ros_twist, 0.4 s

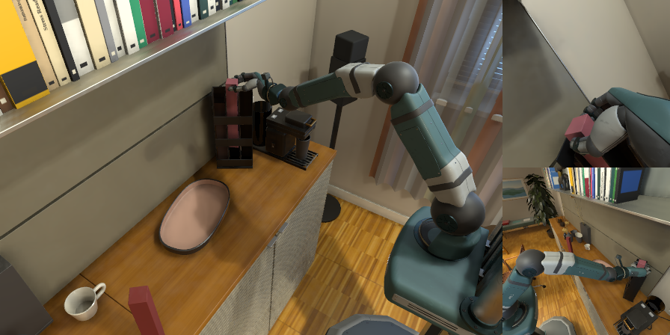R 824 -149 1221, 89 39 -24, 41 -91 3, 33, tips 15 20 124, 22 68 125, 5 69 126. Camera 144 767 1852, 41 -62 -66, -83 -55 0

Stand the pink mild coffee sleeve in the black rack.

twist: {linear: {x: 0.000, y: 0.000, z: -0.011}, angular: {x: 0.00, y: 0.00, z: 0.00}}
gripper: {position: 0.018}
thumb: {thumb_x: 0.003, thumb_y: 0.001, thumb_z: 0.000}
index: {index_x: 0.000, index_y: 0.000, index_z: 0.000}
middle: {middle_x: 0.000, middle_y: -0.002, middle_z: -0.002}
